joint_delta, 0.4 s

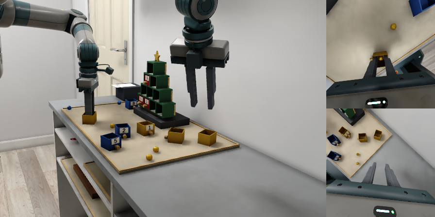R joints -29 138 -8 113 -31 20 -40, 562 -439 207, 31 22 -93, 58 -82 0, 34. L joints 87 29 -113 127 -108 73 71, 428 102 30, 0 0 -100, -51 -86 0, 25. Torso joints 699. Base. Camera 85 -1043 395, 49 83 -26, 86 -50 3

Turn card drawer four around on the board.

R501500500500500501500500 L512501505507514504501509 B500500500
